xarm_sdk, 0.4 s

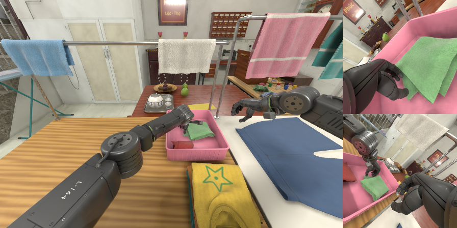R 587 -283 976, 27 14 -95, 84 45 31, 26, tips 12 20 104, 17 59 105, 4 59 105, -11 59 102, -23 61 92. L 702 -78 809, 5 0 -100, -99 10 -5, 28, tips 12 -19 104, 18 -60 105, 4 -59 106, -11 -60 102, -23 -62 92. Base. Head 0 32. Camera 144 -2 1268, 85 0 -53, 0 -100 0
right.set_servo_cartesian([587.5, -282.7, 975.7, 162.1, 0.2, 117.9])
right.set_gripper_position(278)
right.move_thumb(12.4, 19.7, 104.0)
right.move_index(17.5, 58.5, 105.2)
right.move_middle(3.6, 58.8, 105.2)
right.move_ring(-10.5, 58.8, 102.4)
right.move_little(-23.0, 60.6, 91.9)
left.set_servo_cartesian([701.7, -77.8, 809.4, -177.1, 0.0, -95.5])
left.set_gripper_position(295)
left.move_thumb(12.2, -19.1, 104.5)
left.move_index(17.7, -59.8, 105.5)
left.move_middle(3.6, -59.4, 105.7)
left.move_ring(-10.6, -60.1, 102.0)
left.move_little(-23.1, -61.9, 91.8)
base.move(0.0, 0.0, 0.0)
head.move(0.0, 31.9)

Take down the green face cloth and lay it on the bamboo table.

right.set_servo_cartesian([587.4, -282.6, 975.7, 162.1, 0.2, 117.9])
right.move_thumb(12.2, 19.6, 104.1)
right.move_index(17.1, 59.2, 105.7)
right.move_middle(3.3, 59.4, 105.3)
right.move_ring(-10.5, 58.7, 102.4)
left.set_servo_cartesian([702.2, -78.1, 805.4, -177.1, 0.0, -95.5])
left.move_thumb(12.1, -19.5, 104.5)
left.move_middle(3.6, -59.3, 105.8)
left.move_ring(-10.6, -59.7, 102.0)
left.move_little(-22.6, -62.2, 91.7)
base.move(0.0, -0.1, 0.0)
head.move(0.0, 32.0)
